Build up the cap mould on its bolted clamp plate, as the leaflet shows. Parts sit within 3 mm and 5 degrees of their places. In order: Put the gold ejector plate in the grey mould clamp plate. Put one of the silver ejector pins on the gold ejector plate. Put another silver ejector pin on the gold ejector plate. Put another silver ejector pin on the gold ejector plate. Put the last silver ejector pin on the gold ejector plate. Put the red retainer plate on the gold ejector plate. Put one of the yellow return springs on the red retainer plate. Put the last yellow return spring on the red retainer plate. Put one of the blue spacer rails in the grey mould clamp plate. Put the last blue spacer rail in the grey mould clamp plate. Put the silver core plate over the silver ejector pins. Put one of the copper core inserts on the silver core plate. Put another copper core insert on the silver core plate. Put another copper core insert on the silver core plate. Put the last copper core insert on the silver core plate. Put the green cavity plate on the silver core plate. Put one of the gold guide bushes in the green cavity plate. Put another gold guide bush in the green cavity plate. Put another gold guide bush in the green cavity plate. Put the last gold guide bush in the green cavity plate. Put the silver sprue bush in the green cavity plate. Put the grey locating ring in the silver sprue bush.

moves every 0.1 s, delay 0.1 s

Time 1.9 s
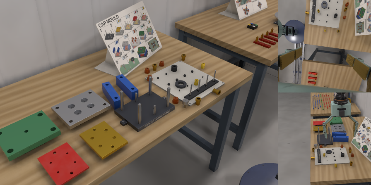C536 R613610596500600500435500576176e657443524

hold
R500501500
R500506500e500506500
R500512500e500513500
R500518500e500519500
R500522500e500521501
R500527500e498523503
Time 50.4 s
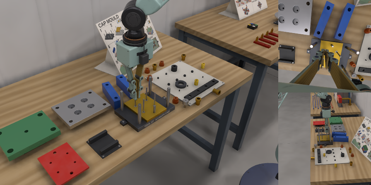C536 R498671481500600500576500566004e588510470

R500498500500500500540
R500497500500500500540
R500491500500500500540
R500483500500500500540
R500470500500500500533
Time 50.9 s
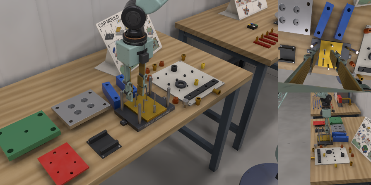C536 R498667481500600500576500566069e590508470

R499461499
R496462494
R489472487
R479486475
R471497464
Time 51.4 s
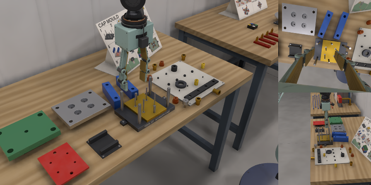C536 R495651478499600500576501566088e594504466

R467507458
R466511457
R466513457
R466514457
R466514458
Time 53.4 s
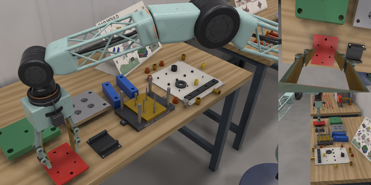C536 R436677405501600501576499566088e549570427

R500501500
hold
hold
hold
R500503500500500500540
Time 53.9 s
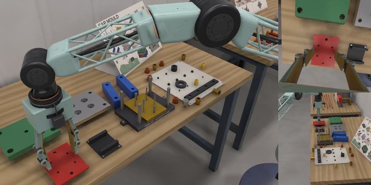C536 R436678405500600500576500566088e549569427

R500506500500500500540
R500508500500500500540
R500508500500500500540
R500510500500500500538
R500511500
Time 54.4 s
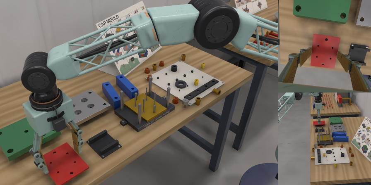C536 R436682405500600500576500566126e548571427

R500509500
R500506500
hold
R500501500
hold
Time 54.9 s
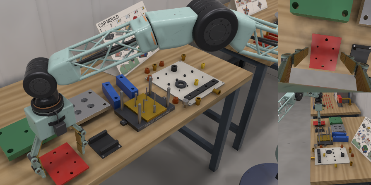C536 R436685405500600500576500566136e548572427

hold
R500500500500500500460
R500500500500500500460
R500500500500500500460
R500500500500500500460
R500500500500500500460
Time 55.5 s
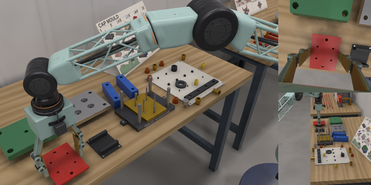C536 R436685405500600500576500566115e548571427

R500500500500500500490
R500496500500500500490
R500488500500500500490
R504478505
R512470513
R521469523
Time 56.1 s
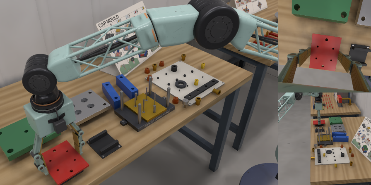C536 R437679407500600500575500566115e551564429

R529472531
R534478536
R537482538
R537484539
R536484539
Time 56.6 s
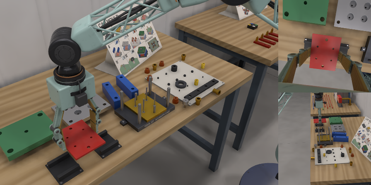C536 R454668424498600499575502566115e565536440

R535485539
R536485538
R536485539
R536485539
R536485539
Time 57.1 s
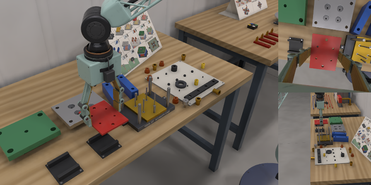C536 R475660446498600499575502566115e579518451

R536485538
R535485539
R535485539
R536488539
R536491540
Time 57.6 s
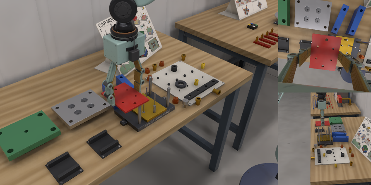C536 R492654464498600499575502566115e594504462

R534499538
R531507534
R523517525
R512524515
R504523506
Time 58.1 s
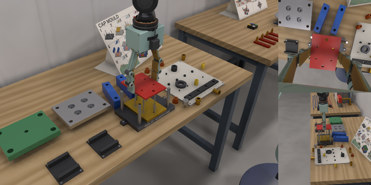C536 R508658481499600499576502566115e600500470

R501517501
R500509500
R499504500
hold
hold
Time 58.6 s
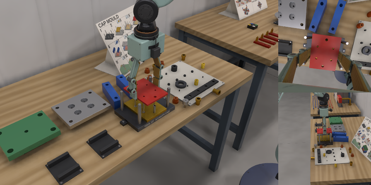C536 R509665482500600500575500566115e597503470

R500499500
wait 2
R500501500
R500503500
R500505500
R501506500
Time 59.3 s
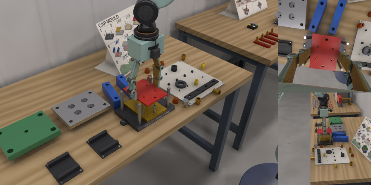C536 R508666482500600500576500566115e596503470

R500511500
R500515500
R500514500
R501510500
R501506500
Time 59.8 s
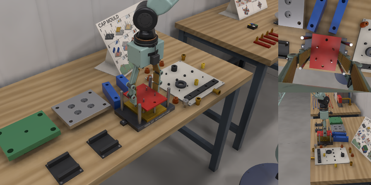C536 R508673482500600500576500566115e592506470

R500506500
R500509499
R500514500
R500517500
R500516500
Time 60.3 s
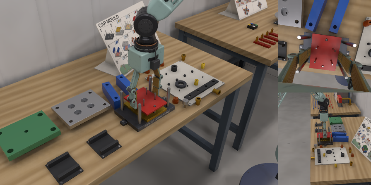C536 R509679482500600500576500566115e589509471

R500511500
R500506500
R500502500
R500500500
hold
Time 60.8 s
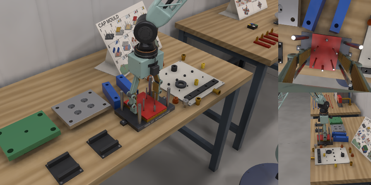C536 R509683482500600500576500566115e587511471

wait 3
R500501500
hold
hold
R500501500500500500510
hold
R500500500
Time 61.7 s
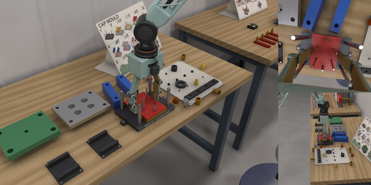C536 R509683482500600500576500566116e587511471

R500498500
R500491500
R500482500
R500469500
R502460501
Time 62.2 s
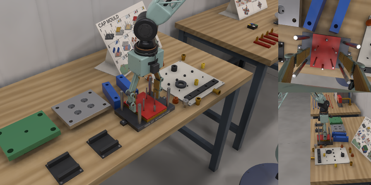C536 R509678482500600500575500566126e591508471

R509460507500501500500
R519468515
R531480524500502499500
R539489530500504499500
R543498533500504499500
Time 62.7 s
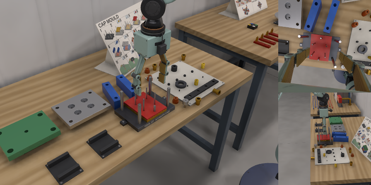C536 R518662489499600500577501564126e606496474

R545503533500504499500
R544505533500504499500
R544506534501503498500
R544506534501503498500
R544507533501504498500
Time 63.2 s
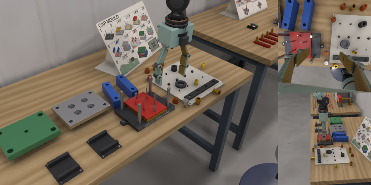C536 R542664506498600499581502559126e619490483

R544507533501504498500
R544507533501504498500
R543509533501503498500
R540511531502503498500
R532515524502502498500
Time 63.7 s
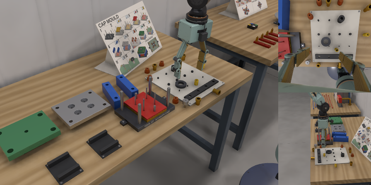C536 R565668523498600499585503553126e628487493

R524518518502502498500
R514516510
R506513505
R502508501
R500505501
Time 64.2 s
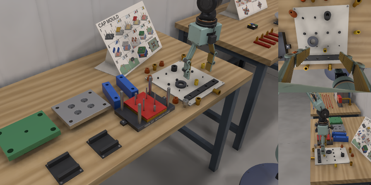C536 R574675530499600500586501551126e627490499

hold
hold
hold
hold
R500499500
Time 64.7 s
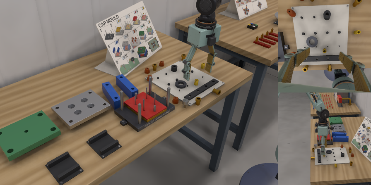C536 R574676530500600500586500551126e626490498

hold
hold
hold
R500504500500500500460
R500508500500500500460
R500512500499500500460
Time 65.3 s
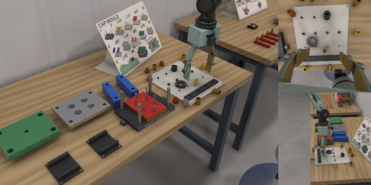C536 R574677530500600500586500551126e625491499

R500512500
R500514500500500500460
R500515500500500500460
R500512500500500500460
R500508500500500500460
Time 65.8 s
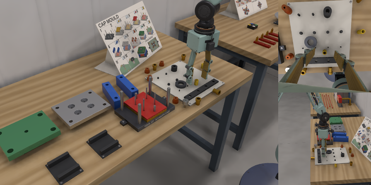C536 R574684530500600499586500551067e620495502

hold
hold
hold
R500500500
R500500500500500501460
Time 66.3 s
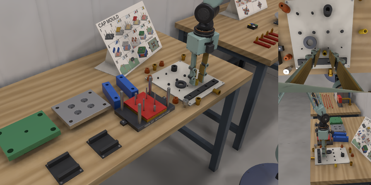C536 R574685530500600500586500551040e619495503

hold
hold
hold
R500499500
R500492500
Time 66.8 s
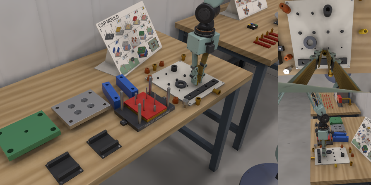C536 R574685530499600500586501551018e620495503

R499483498
R493470491
R484463483
R476464473
R469470467500500499500
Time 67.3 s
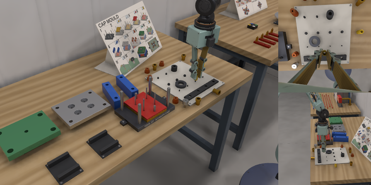C536 R569672525499600501586501551018e627488492

R465476462
R464479460
R463482460
R463482460
R463483460
